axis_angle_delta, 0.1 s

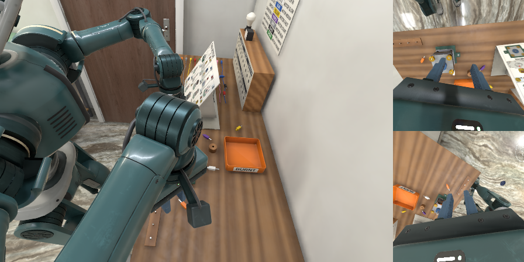R 362 -298 320, 0 0 -100, -89 -47 0, 26. L 403 32 213, 0 -1 -100, 55 84 -1, 60. Base. Camera 344 -461 687, 20 66 -72, 97 -23 7

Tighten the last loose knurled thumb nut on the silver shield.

right position: 0.0 0.0 0.0; rotation: -0.55 0.63 -0.55 0.2
left position: -0.5 2.3 1.1; rotation: 0.63 0.76 0.13 0.3
base: 0.0 0.0 0.0
